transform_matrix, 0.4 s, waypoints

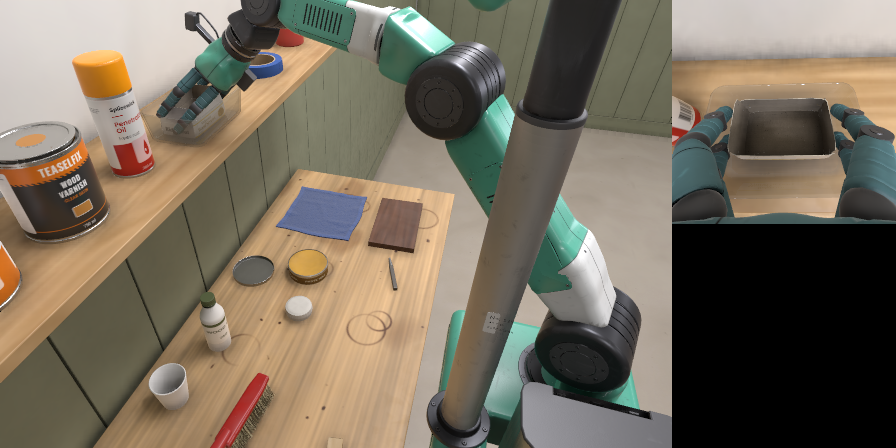R 222 696 583, -1 71 -71, 100 1 0, 110, tips 19 -66 148, 18 61 148, -18 66 147, -18 -69 147. Camera -429 210 911, 74 25 -62, 31 -95 -1
matrix: -0.008 1.000 -0.012 0.222 0.707 0.014 0.707 0.696 0.707 -0.003 -0.708 0.583; gripper: 0.110; thumb: 0.019 -0.066 0.148; index: 0.018 0.061 0.148; middle: -0.018 0.066 0.147; ring: -0.018 -0.069 0.147

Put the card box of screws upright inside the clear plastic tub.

matrix: -0.007 1.000 -0.012 0.223 0.708 0.013 0.706 0.669 0.706 -0.004 -0.708 0.620; gripper: 0.119; thumb: 0.019 -0.067 0.147; index: 0.018 0.067 0.146; middle: -0.018 0.068 0.146; ring: -0.018 -0.067 0.147
